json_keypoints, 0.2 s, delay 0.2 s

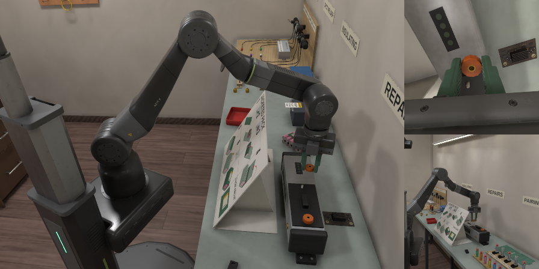R 309 -557 140, 0 0 -100, 15 -99 0, 25. Base. Camera -488 -692 787, 70 45 -56, 51 -86 -6
{"arm": {"points": [309.4, -556.8, 259.5, 305.8, -534.6, 139.5, 312.4, -579.2, 139.5]}, "base": [0.0, 0.0, 0.000]}

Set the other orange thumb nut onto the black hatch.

{"arm": {"points": [273.8, -555.0, 261.5, 265.1, -549.1, 141.6, 282.0, -560.9, 141.5]}, "base": [0.1, 0.0, 0.000]}
